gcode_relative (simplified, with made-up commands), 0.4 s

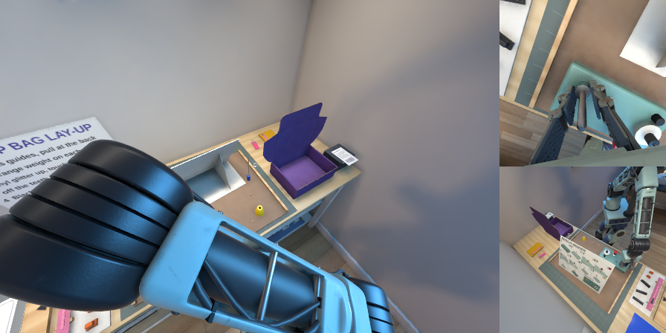R 41 549 907, -1 0 -100, 100 1 -1, 26. Base. Camera -6 158 1524, 63 19 -75, 29 -96 0

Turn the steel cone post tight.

G91 G1 X0.0 Y0.0 Z0.0 A0.3 B0.0 C-0.8 S14.7
